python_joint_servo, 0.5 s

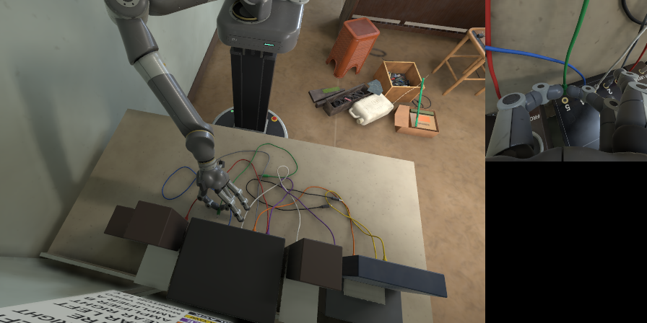R joints 49 81 50 106 39 -22 -156, 698 32 46, 56 31 -76, -1 93 38, 4, tips 0 -17 158, 30 94 176, 0 10 161, -30 95 177. Torso joints 896. Base. Camera 876 158 863, -42 -10 -90, -22 98 0
arm.servo_j([0.855, 1.415, 0.868, 1.843, 0.685, -0.391, -2.725])
arm.gripper.move(0.004)
arm.move_thumb(0.000, -0.017, 0.158)
arm.move_index(0.030, 0.094, 0.176)
arm.move_middle(0.000, 0.010, 0.161)
arm.move_ring(-0.030, 0.095, 0.177)
torso.move(0.896)
base.move(0.000, 0.000, 0.000)

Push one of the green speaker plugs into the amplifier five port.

arm.servo_j([0.848, 1.416, 0.866, 1.833, 0.686, -0.389, -2.723])
arm.gripper.move(0.000)
arm.move_thumb(0.000, -0.010, 0.154)
arm.move_index(0.030, 0.097, 0.176)
arm.move_middle(0.000, -0.001, 0.154)
arm.move_ring(-0.030, 0.097, 0.175)
